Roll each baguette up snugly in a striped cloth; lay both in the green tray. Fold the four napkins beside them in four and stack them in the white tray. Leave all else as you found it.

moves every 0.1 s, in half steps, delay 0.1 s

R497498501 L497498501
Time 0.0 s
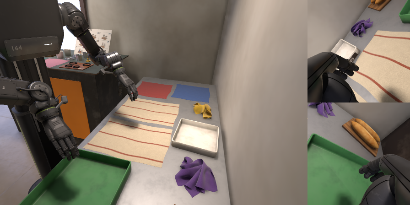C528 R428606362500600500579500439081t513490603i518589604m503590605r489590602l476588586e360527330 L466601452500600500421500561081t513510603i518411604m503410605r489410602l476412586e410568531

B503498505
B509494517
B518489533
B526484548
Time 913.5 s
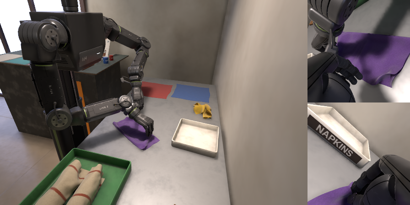C528 R500638425527595487585470457000t514532604i519539605m504532602r490538603l477540592e403599399 L477624469497599512480487597046t513490604i517432606m504432605r489431602l477429592e481555556

L541478541480502495500
L537480536481502496500
L529482529485502498500
L522486522489502498500
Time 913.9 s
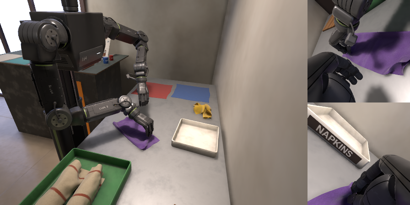C528 R500638425528595486585469457000t514532604i519539605m504532602r490538603l477540592e403599399 L484621476500600501482499598046t513490604i517432606m504432605r489431602l477429592e477546565

L514490515492500498500
L508494507497500498500
hold
hold
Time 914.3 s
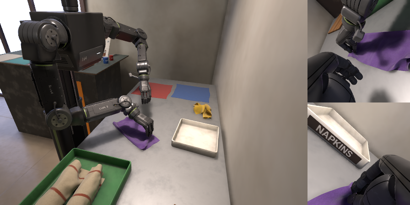C528 R500638425528595486585469457000t514532604i519539605m504532602r490538603l477540592e403599399 L487619478501600497482503598046t513490604i517432606m504432605r489431602l477429592e474542568

hold
R497496498499502497500
R496494500497502494500
R495490501493504489500
R492488502491506483500
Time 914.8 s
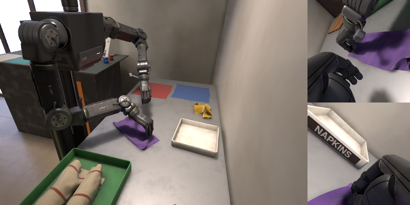C528 R499638425530594485584467457000t514532604i519539605m504532602r490538603l477540592e403599400 L487619478501600497482503598046t513490604i517432606m504432605r489431602l477429592e474542568

R490484501488508477500
R487480502484508472500e488500505
R487478502482508468500e491500504
R486478504480508467500e494500506
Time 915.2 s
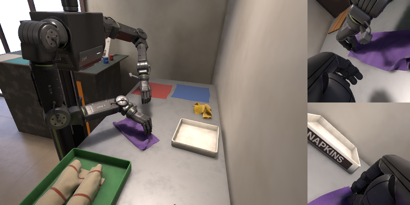C528 R498635425541588477577453456000t514532604i519539605m504532602r490538603l477540592e401599401 L487619478501600497482503598046t513490604i517432606m504432605r489431602l477429592e474542568

R489480503483508469500
R491482504486508473500
R492486502491506481500
R493490500492504486500
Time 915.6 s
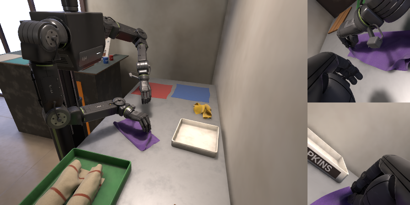C528 R497631425553578466566437458000t514532604i519539605m504532602r490538603l477540592e400599402 L487619478501600497482503598046t513490604i517432606m504432605r489431602l477429592e474542568

hold
hold
hold
hold
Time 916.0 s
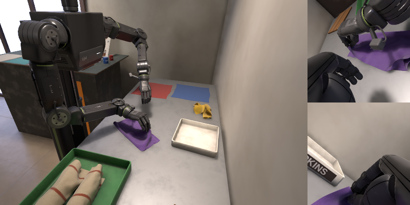C528 R497630425556574464562433459000t514532604i519539605m504532602r490538603l477540592e400599402 L487619478501600497482503598046t513490604i517432606m504432605r489431602l477429592e474542568

hold
hold
R498500496
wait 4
R497498498
R498496496499500497500
R496492495498500496500
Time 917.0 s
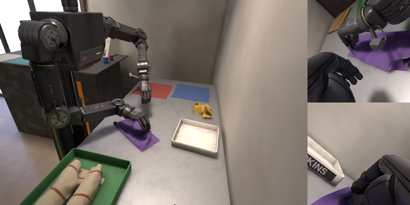C528 R497630425556574464562433460000t514532604i519539605m504532602r490538603l477540592e400599402 L487619478501600497482503598046t513490604i517432606m504432605r489431602l477429592e474542568

R495488492497500494500e489500503
R493486491495500492500e485500505
R494484490494500490500e484500507
R494484490494500490500
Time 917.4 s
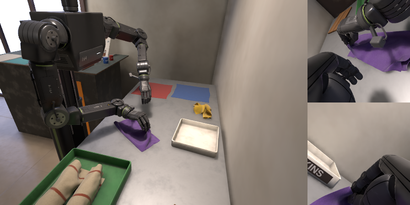C528 R496629424559572462560430461000t513532604i519539605m504532602r490538603l477540592e398599402 L487619478501600497482503598046t513490604i517432606m504432605r489431602l477429592e474542568

R494486490493500491500
R495490492 L498500499
R497492494498500496500
hold
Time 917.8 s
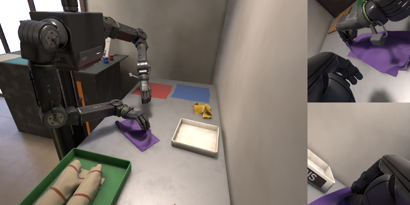C528 R496626422562568460557426463000t513532604i519539605m504532602r490538603l477540592e397599402 L487619478501600497482503598046t513490604i517432606m504432605r489431602l477429592e474542568

R498498496499500497500
hold
hold
R498498499
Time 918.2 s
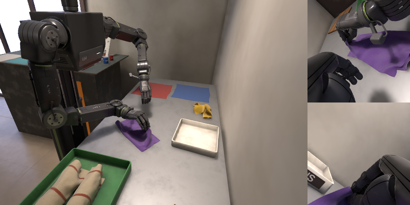C528 R496626422562567460556426464000t513532604i519539605m504532602r490538603l477540592e397599402 L487620478501600497482503598046t513490604i517432606m504432605r489431602l477429592e474542568

hold
Rt502520491i497487494m500500501r500501500
Rt501511495i498497498m499508503r499508501l498507501
Rt500492500i500516502m500520504r498518501l497518502
Rt500480501i501525502m501535504r500526500l500526500
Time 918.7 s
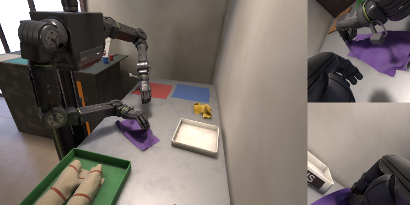C528 R496626422562567460556426464000t513532603i518540605m504534602r489542603l476544593e397599402 L487620478501600497482503598046t513490604i517432606m504432605r489431602l477429592e474542568

Rt500477501i500527499m499527503r501524499l502521499
Rt499484500i499517498m499514499r501514499l502513498
Rt500494500i499507499m499507499l501506499
Rm500504499
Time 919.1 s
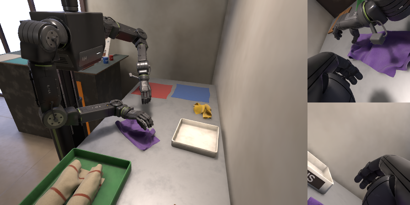C528 R496626422562567460556426464043t513511604i518568605m503565606r489568603l476569592e397599402 L487620478501600497482503598046t513490604i517432606m504432605r489431602l477429592e474542568

hold
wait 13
R498500499501498503500 L497500498t500497500i500501500m500501500r500502500l500502500
R498498499501496505500 L496500495500498500500t501490499i500505499m500503499
R498498499502490508500 L495502492500496500500t500497500i500502500m500501500
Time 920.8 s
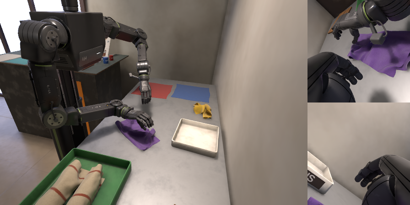C528 R496626422562567460556426464046t513510604i517569605m504569605r489569603l477571592e397599402 L487620478501600497482503598045t513490604i517432606m504432605r489431602l477430592e474542568

R500498500504486514500 L495504488500494500500t500501500
R501496498503480518500 L495506485500494500500
R503496499506476522500 L495508481500492500500
R503496499505474526500 L494508478500490500500
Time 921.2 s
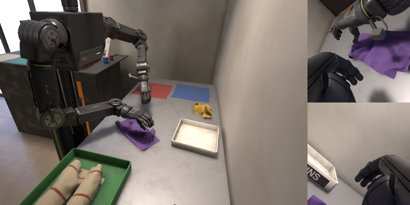C528 R496626422560572465564431467046t513510604i517569605m504569605r489569603l477571592e395599399 L487620477501600497480503598041t513487604i517434606m504433605r489433602l477431592e475544567

R503494499507472527500 L494508478500488500500t500501500
R504494500507470527500 L494510478500488500500
R504494500507470527500 L493510477500490500500
R504494500506470529500 L493510477501490498500
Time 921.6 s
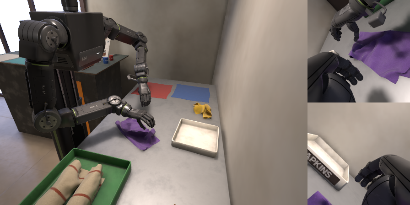C528 R497626423552582477579443476046t513510604i517569605m504569605r489569603l477571592e395598393 L486622474500600497474503596042t513488604i517434606m504433605r489433602l477431592e475548565

R503496502506470529500 L493510477501490498500
R503494502506470529500 L493510477501488498500
R503496502506470529500 L494510478500488500500
R504496500508470530500 L493510477500488500500
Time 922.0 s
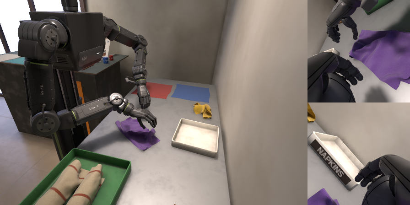C528 R498626424541590488590458489046t513510604i517569605m504569605r489569603l477571592e398596385 L485624470501600497468503595042t513488604i517434606m504433605r489433602l477431592e475553562

R506496501508470530500 L494508478500488500500
R505496503507472527500 L493510477500488500500
R505498503507474527500 L493512477500488500500
R505504503505476526500 L493518477500488500500
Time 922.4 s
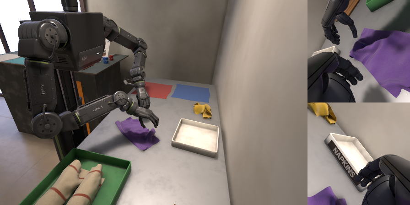C528 R498626424526596497596474504046t513510604i517569605m504569605r489569603l477571592e405593377 L485626466501600498461502592042t513488604i517434606m504433605r489433602l477431592e475557560

R506508506505480524500 L491522476500488500500
R507514509502486520500 L492526474501486498500
R507520509499490518500 L491528472501486498500e499536469
R507522509498494515500 L492530474501486498500
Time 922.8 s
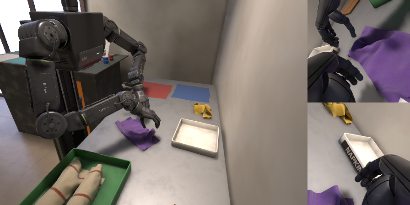C528 R499627425513599501598487515046t513510604i517569605m504569605r489569603l477571592e412590373 L484629462501600498455502589042t513488604i517434606m504433605r489433602l477431592e475563556

R505526508499496513500e528496503 L491532476500486500500
R505526508499496509500 L492532482500488500500
R503526506500498507500 L493528484500490500500
R502526504500498504500 L496526491
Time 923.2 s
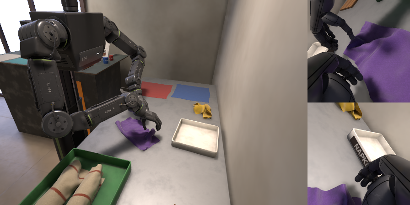C528 R500631427505600501598495518046t513510604i517569605m504569605r489569603l477571592e417590374 L483635458501600498448502585042t513488604i517434606m504433605r489433602l477431592e474569551

R499526502 L497524494
R499524502 L498522499
R497524501 L498520499
R497520501 L498518499
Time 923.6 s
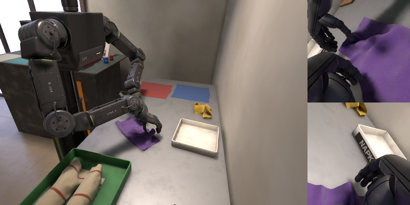C528 R501636427502600501598498519046t513510604i517569605m504569605r489569603l477571592e418590375 L482639457501600499446502584042t513488604i517434606m504433605r489433602l477431592e473572549

R497518501 L498514499
R498512499 L497510501
R498508499 L497506501
L497504501
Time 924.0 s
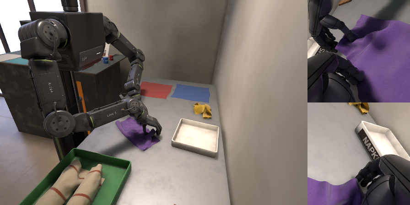C528 R500639427502600501598498519046t513510604i517569605m504569605r489569603l477571592e417591376 L482642457501600499446502584042t513488604i517434606m504433605r489433602l477431592e472573548

hold
hold
Lt500501501
Rt500506500i500495500m500495500r500495500l500495500 Lt500495501i500505500m500505500r500505500l500505500
Lt500495500
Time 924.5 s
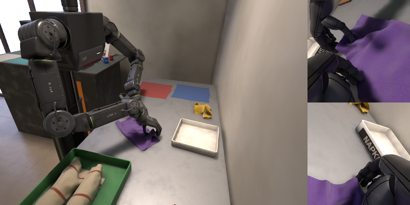C528 R500640427502600501598497519046t513510604i517569605m504568605r489569603l477570592e417591376 L482642457501600498446502584042t512487604i517434606m504433605r489433602l477432592e472573548

Ri500495500m500495500r500495500l500496500 Li500506500m500505500r500505500l500504500
Rt500504500i500495500m500495500r500494500l500495500 L500504500t501495500i500506500m500505500r500505500l500504500
Rt500504500i500495500m500495500r500494500l500495500 Li500506500m500505500r500505500l500504500
Rt500504500i500495500m500495500r500494499l500495500 Lt500496500i500506500m500505500r500505500l500505500
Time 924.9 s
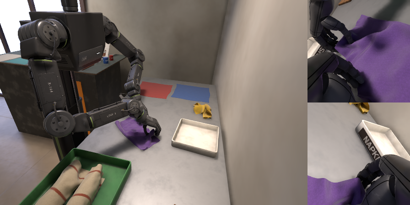C528 R500640427503600501598497519032t513517605i517561605m504561605r489561603l477563592e417591376 L482642457501600498446502584030t512483605i517440606m504440605r489440602l477438592e472573548

Rt500504500i500495500m500495500r500494500l500495500 Lt500495500i500506500m500505500r500505500l500505500
Rt500504500i500494500m500495500r500494500l500495500 Lt500495500i500506500m500505500r500505500l500505500
Rt499504500i500494500m500495500r500495500l500495500 Lt500495500i500506500m500505500r500505500l500505500
Rt499505500i500494500m500495500r500494500l500494500 Lt500495500i500507500m500505500r500505500l500505500
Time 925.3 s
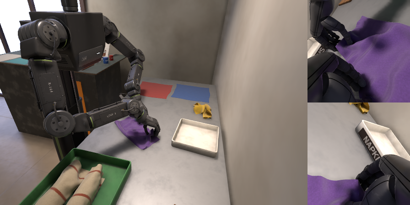C528 R500640427503600501598497519021t513521605i517555606m504555605r489554602l477557592e417591376 L482642457501600498446502584019t512479605i517447606m504446605r489446602l477444592e472573548

Rt500505500i500494500m500495500r500494500l500494500 Lt500495500i500507500m500505500r500505500l500505500
Rt500505500i500494500m500495500r500494500l500494500 Lt500494500i500507500m500505500r500505500l500505500
Rt500505500i500494500m500495500r500494500l500494500 Lt500494500i500508499m500505500r500505500l500505500
Rt500505500i500494500m500495500r500494500l501494500 Lt500494500i500508498m500505500r500505500l500505500
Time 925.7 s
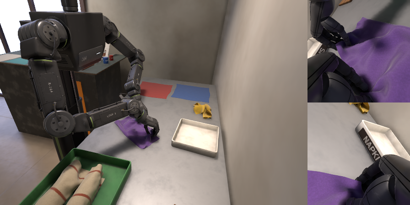C528 R500640427503600501598497519009t513527605i517547606m504549605r489546603l476550592e417591376 L482642457501600498446502584007t512473605i517454606m504453605r489453602l477450592e472573548

Rt500505500i500493499m500495500r500494500l501494500 Lt501494500m500505500r500505500l500505500
Rt500506500i500493498m500495500r500495499l500494500 Lt501493500m500506500r500505500l500505500
R500500500t500506500m500495500l500495500 Lt501498499m500506499r500505500l500505500
Rt500508500m500495500 Lt501491497i500505498m500503498r500504500l500504500
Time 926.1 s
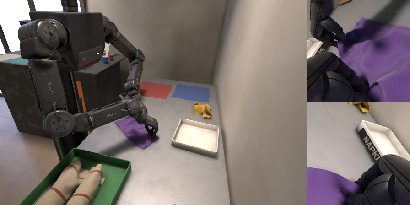C528 R500640427503600501598497519000t513531605i518542606m504543606r489539602l476542592e417591376 L482642457501600498446502584000t512470606i518459605m504457606r489459602l477457592e472573548

Rt500507499i500498499m500499499 Lt502481493i499510496m500505497
Rt501516495i499492497m500495498 Lt503473489i498514494m500507496
Rt503526490i498486494m501491496 Lt504472488i498515493m501507496
Rt503530486i497482492m501489495
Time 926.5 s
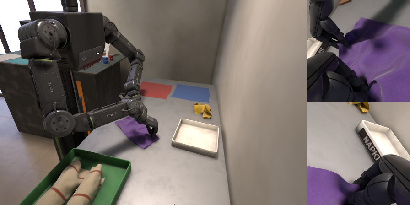C528 R501640427503600501598497519000t512533606i518543606m503542606r489539602l477540592e417591376 L482642457501600498446502584000t510466604i518460605m502460605r489462602l477460592e472573548

Lt506477489
hold
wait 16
R497496501 L497500501
R497494501 L497498501
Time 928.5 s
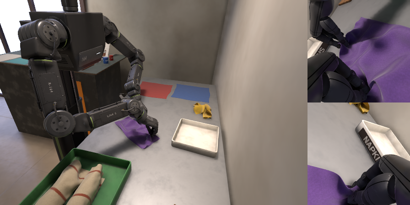C528 R501640427502600501598497519000t513533606i519542605m505542607r489539602l477540592e417591376 L482642457501600498446502584000t510464604i518461605m504459605r489462602l477460592e472573548

R498488499 L497492501
R498482499 L498484499
R498476499 L498476499
R497470498 L497468501498502499500
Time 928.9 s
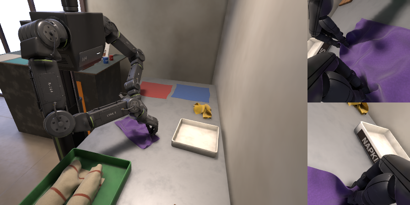C528 R501638427503600501598497519000t513533606i519542605m505542607r489539602l477540592e417591375 L482640457501600498446502584000t509463604i518461604m504458606r489462602l477460592e472573549

R494466494501502498500 L494462499498504499500
R492462490500504496500 L491458499497506498500
R488460486500506496500 L489454498497508498500
R487460483501506494500 L488452497497510498500
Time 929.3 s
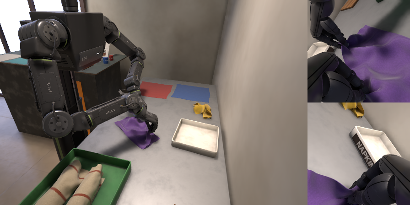C528 R500632426504600501598496518000t513533606i519542605m505542607r489539602l477540592e417590374 L482634457502600497448503585000t509463604i518461604m504458606r489462602l477460592e473571550

R485460482501506494500 L487452499495512497500e513474513
R485462482501506491500 L487454499495512497500
R487466483500506493500 L487460499495512497500
R488472486501504494500 L488466497497510498500
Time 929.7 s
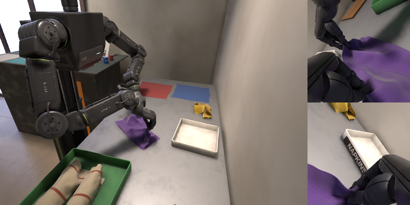C528 R498626423508600501599492514000t513533606i519542605m505542607r489539602l477540592e414589371 L480626456503600494453507588000t509463603i518461604m504458606r489462602l477460592e474567552

R490480489500504496500 L491474499497508498500
R492486493 L494482499
hold
R497496498
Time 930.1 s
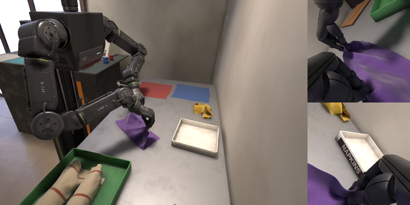C528 R497622422510599501599490512000t513533606i519542605m505542607r489539602l477540592e412588369 L479622456504600492457509590000t509463603i518461604m504458606r489462602l477460592e475565554

hold
hold
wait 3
R497494498 L498494499
R496488495499500497500 L499488497501500498500
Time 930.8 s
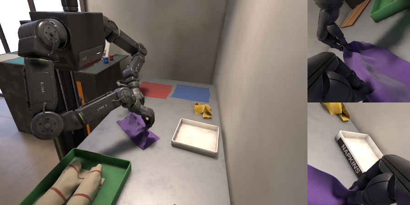C528 R496622421510599501599490512000t513533606i519542605m505542607r489539602l477540592e411588369 L479622456504600492457509590000t509463603i518461604m504458606r489462602l477460592e475565554

R494478490 L503478495502500497500
R490468485498500496500 L504468493501500494500
R489458480497500494500 L506456490502500492500
R485448477495500492500 L508448486502500489500
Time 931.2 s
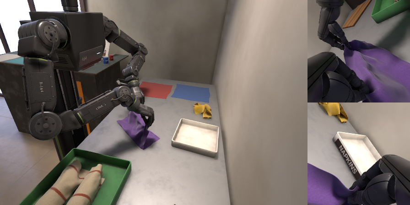C528 R496619420512599500599488512000t513533606i519542605m505542607r489539602l477540592e411587368 L479619455506600493458509590000t509463603i518461604m504458606r489462602l477460592e476564553

R484440472493500491500 L511440486503500488500
R485434470494500490500 L514436485503500488500
R488434470494500490500e497476466 L516434484503498488500
R493436473494500490500e502476469 L522434483500498488500
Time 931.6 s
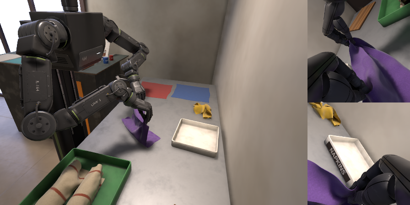C528 R494610415516599497598484513000t513533606i519541605m505542607r489539602l477540592e409585363 L481610453512599494458510590000t509463603i518461604m504458606r489462602l477460592e479563551

R498438476494502490500e506478474 L529438482500496488500
R503440479495502488500e508482479 L535440484500496488500
R508442482495500488500 L543444486497494489500
R511446481495500488500 L546444485497494489500e529472487
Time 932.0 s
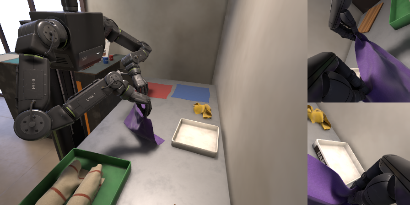C528 R494599411523597495597478512000t513533606i519541605m505542607r489539602l477540592e409581359 L486599450518598495457513590000t509463603i518461604m504458606r489462602l477460592e484560548

R516446481496500486500 L550446486495494488500
R517446482496500486500 L550446486495494488500
R517446482496500486500 L550446486494494490500
R516446484495500488500 L550446486494492490500
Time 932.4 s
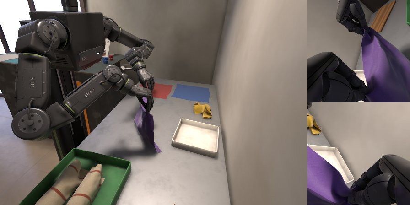C528 R497590408530595493595472513000t513533606i519541605m505542607r489539602l477540592e411579356 L495590448525597494455517588000t509462603i517461604m504457606r489462602l477460592e488556545

R518446485495500488500 L550446486494492490500
R522446487497500489500 L550446486494492490500
R523446488497500489500 L551446488494492490500
R525446489498500492500 L551446488494492490500
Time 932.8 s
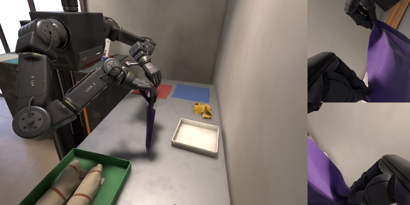C528 R500581405536593490593466514000t513533606i519541605m505542607r489539602l477540592e415576354 L504581445530595492453522585000t509462603i517461604m504457606r489462602l477460592e491552543

R526448492498500492500 L549448487494492490500
R525452494498500492500 L547450488494492490500
R521458496 L540458491495494492500
R516464496499500495500 L532464493495494492500e512478491
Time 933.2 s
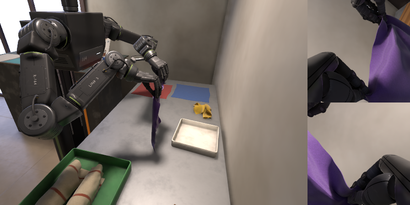C528 R505573403540591489591461514000t513533606i519541605m505542607r489539602l477540592e420574354 L513573443536593491450527582000t509462603i517461604m504457606r489462602l477460592e494549541

R512472495 L524474495e509484493
R506480497 L514480496
L508488498499498497500
R500494500 L503494499
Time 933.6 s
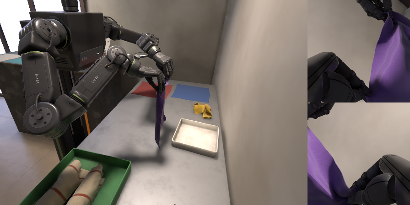C528 R508568402542590489590460515000t513533606i519541605m505542607r489539602l477540592e424573354 L518568442539592490449530580000t509462603i517461604m504457606r489462602l477460592e495546540

hold
hold
hold
hold
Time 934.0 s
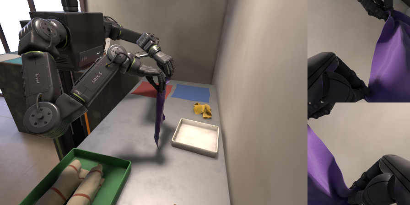C528 R508567402542590489590460515000t513533606i519541605m505542607r489539602l477540592e424573354 L519567442539591490449531580000t509461603i517462604m504457606r489462602l477460592e495546539

hold
R498498503
hold
hold
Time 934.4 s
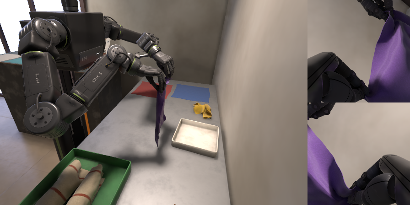C528 R508567402542590489590460515000t513533606i519541605m505542607r489539602l477540592e424573354 L519567441539591490449531580000t509461603i517462604m504457606r489462602l477460592e495546539

hold
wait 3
R500504500 L500504500
R503510499 L503510502499500502500
R509520501502500501500 L509520501
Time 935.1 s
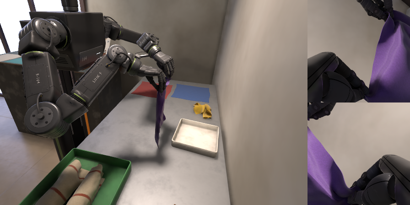C528 R508567403542590489590459515000t513533606i519541605m505542607r489539602l477540592e424573354 L519568441539591490449531580000t509461603i517462604m504457606r489462602l477460592e495546539

R511530502501500503500 L511530502501500503500
R511540504501500505500 L511540504501500505500
R507548504501500505500 L508548507501500505500
R498554508503500506500 L497552510502500508500
